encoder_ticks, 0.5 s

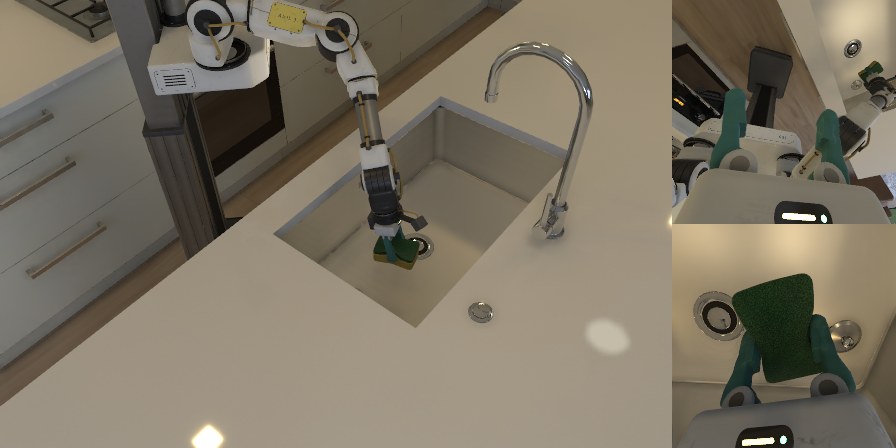R joints 8 96 -49 75 -80 -39 111, 419 -509 825, 18 -17 -97, -44 -89 7, 46. L joints 11 42 76 62 138 -102 -130, 463 -38 1357, 0 0 -100, 0 -100 0, 72. Torso joints 817. Camera 277 -1438 1913, 1 68 -73, 100 -7 -5
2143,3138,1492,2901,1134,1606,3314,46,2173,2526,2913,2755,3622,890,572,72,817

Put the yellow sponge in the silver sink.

2222,3296,1506,2679,1119,1672,3397,45,2173,2526,2913,2755,3622,890,571,72,817
